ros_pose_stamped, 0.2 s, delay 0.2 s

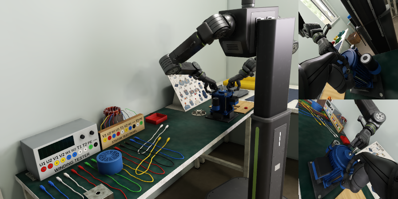R 220 -108 169, 7 8 -99, 70 71 11, 5, tips 16 27 91, 18 52 93, 5 37 53, -8 35 47, -18 35 43. L 292 7 169, -7 -8 -99, 69 72 -11, 5, tips 16 -27 90, 19 -51 93, 5 -37 53, -8 -35 47, -18 -35 43. Base. Camera -779 1151 627, 81 -50 -29, -55 -83 -8
right_pose: {position: {x: 0.2205, y: -0.1077, z: 0.1690}, orientation: {x: 0.377, y: 0.925, z: 0.050, w: 0.017}}
right_gripper: {position: 0.0050}
right_thumb: {thumb_x: 0.0157, thumb_y: 0.0269, thumb_z: 0.0905}
right_index: {index_x: 0.0178, index_y: 0.0516, index_z: 0.0932}
right_middle: {middle_x: 0.0052, middle_y: 0.0375, middle_z: 0.0528}
right_ring: {ring_x: -0.0076, ring_y: 0.0346, ring_z: 0.0472}
right_little: {little_x: -0.0184, little_y: 0.0352, little_z: 0.0426}
left_pose: {position: {x: 0.2917, y: 0.0065, z: 0.1685}, orientation: {x: -0.372, y: -0.927, z: 0.049, w: 0.019}}
left_gripper: {position: 0.0051}
left_thumb: {thumb_x: 0.0160, thumb_y: -0.0266, thumb_z: 0.0902}
left_index: {index_x: 0.0189, index_y: -0.0511, index_z: 0.0929}
left_middle: {middle_x: 0.0053, middle_y: -0.0374, middle_z: 0.0526}
left_ring: {ring_x: -0.0083, ring_y: -0.0349, ring_z: 0.0472}
left_little: {little_x: -0.0182, little_y: -0.0353, little_z: 0.0430}
base: {forward: 0.0000, left: 0.0000, turn_left: 0.000}

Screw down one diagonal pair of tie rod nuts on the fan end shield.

right_pose: {position: {x: 0.2192, y: -0.1047, z: 0.1687}, orientation: {x: 0.038, y: 0.998, z: 0.053, w: 0.001}}
right_gripper: {position: 0.0097}
right_thumb: {thumb_x: 0.0156, thumb_y: 0.0239, thumb_z: 0.0906}
right_index: {index_x: 0.0178, index_y: 0.0557, index_z: 0.0924}
right_middle: {middle_x: 0.0052, middle_y: 0.0370, middle_z: 0.0534}
right_ring: {ring_x: -0.0076, ring_y: 0.0345, ring_z: 0.0472}
right_little: {little_x: -0.0181, little_y: 0.0353, little_z: 0.0425}
left_pose: {position: {x: 0.2929, y: 0.0084, z: 0.1674}, orientation: {x: -0.033, y: -0.998, z: 0.051, w: -0.001}}
left_gripper: {position: 0.0103}
left_thumb: {thumb_x: 0.0156, thumb_y: -0.0237, thumb_z: 0.0903}
left_index: {index_x: 0.0189, index_y: -0.0556, index_z: 0.0919}
left_middle: {middle_x: 0.0053, middle_y: -0.0374, middle_z: 0.0547}
left_ring: {ring_x: -0.0083, ring_y: -0.0349, ring_z: 0.0482}
left_little: {little_x: -0.0182, little_y: -0.0353, little_z: 0.0440}
base: {forward: -0.0001, left: 0.0001, turn_left: 0.000}
